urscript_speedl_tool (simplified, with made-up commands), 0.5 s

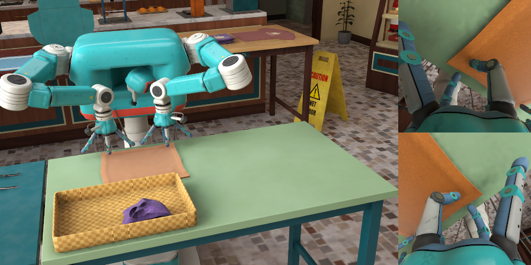R -365 704 1490, 0 100 1, -25 -1 97, 23, tips 0 -19 123, 92 0 113, 0 17 122, -91 0 113. L -155 707 1548, 0 100 0, 24 0 -97, 26, tips 0 20 123, 96 0 108, 0 -20 123, -93 0 111. Base. Camera 1487, -2 40 92, 100 4 0

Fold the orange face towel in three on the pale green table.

right: speedl(in_tool([0.001, 0.000, 0.022, 0.00, 0.00, 0.00]), a=5)
right: rq_move(201)
right: set_thumb([0.000, 0.000, 0.000])
right: set_index([0.004, 0.000, -0.005])
right: set_middle([0.000, 0.000, 0.000])
right: set_ring([0.000, 0.000, 0.000])
left: speedl(in_tool([0.000, -0.001, 0.017, 0.00, 0.00, 0.00]), a=5)
left: rq_move(200)
left: set_thumb([0.000, 0.000, 0.000])
left: set_index([0.000, 0.000, 0.000])
left: set_middle([0.000, 0.000, 0.000])
left: set_ring([0.000, 0.000, 0.000])
set_base([0.000, 0.000, 0.000])
